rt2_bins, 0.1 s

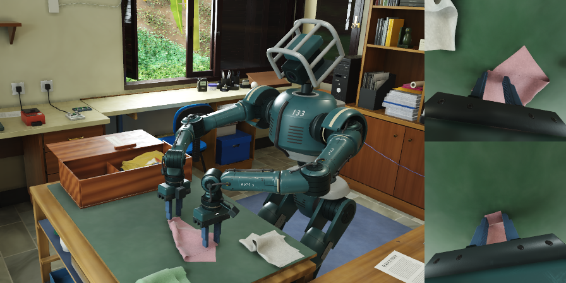R 559 -74 34, 2 0 -100, -99 -14 -2, 31. L 544 137 32, 0 1 -100, 100 5 0, 34. Base. Camera 1230 1089 764, -55 -77 -32, -82 57 3

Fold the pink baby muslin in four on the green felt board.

0 128 128 128 128 128 128 183 128 128 128 128 128 128 177 128 128 128
